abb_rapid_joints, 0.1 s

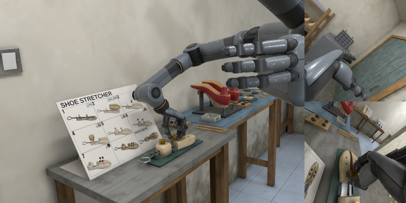R joints 64 58 -82 86 -84 102 18, 434 -230 67, 1 0 -100, -92 -38 -1, 24, tips 18 28 122, 25 68 124, 6 69 124, -14 43 56. L joints 131 20 108 144 -45 -112 -36, 376 425 429, 88 -48 -5, -48 -88 1, 96, tips 17 13 122, 29 -106 123, 6 -107 125, -18 -107 121. Torso joints 694. Base. Camera 532 894 465, -1 -98 -22, -100 3 -6
T_ROB_R: MoveAbsJ [64.3,58.5,-82.0,86.3,-84.4,102.4,18.3], vmax, fine, tool0;
T_ROB_R: g_MoveTo 24.4;
T_ROB_R: Set_thumb [17.9,27.9,122.5];
T_ROB_R: Set_index [25.5,68.2,123.8];
T_ROB_R: Set_middle [5.6,69.4,124.5];
T_ROB_R: Set_ring [-13.5,42.5,56.3];
T_ROB_L: MoveAbsJ [131.3,20.3,108.1,143.7,-45.1,-111.8,-35.7], vmax, fine, tool0;
T_ROB_L: g_MoveTo 96.0;
T_ROB_L: Set_thumb [16.9,12.6,122.0];
T_ROB_L: Set_index [29.1,-106.0,123.5];
T_ROB_L: Set_middle [5.6,-106.9,124.6];
T_ROB_L: Set_ring [-18.0,-107.0,121.0];
Set_torso [693.6];
Set_base [0.0,0.0,0.0];

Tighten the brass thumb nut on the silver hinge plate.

T_ROB_R: MoveAbsJ [68.8,57.3,-86.3,93.4,-96.3,104.5,1.0], vmax, fine, tool0;
T_ROB_R: g_MoveTo 24.3;
T_ROB_R: Set_thumb [18.2,28.0,122.3];
T_ROB_R: Set_index [25.4,66.8,123.8];
T_ROB_R: Set_middle [5.6,69.1,124.4];
T_ROB_R: Set_ring [-13.3,41.8,56.7];
T_ROB_L: MoveAbsJ [131.3,20.2,108.2,143.8,-45.1,-111.8,-35.8], vmax, fine, tool0;
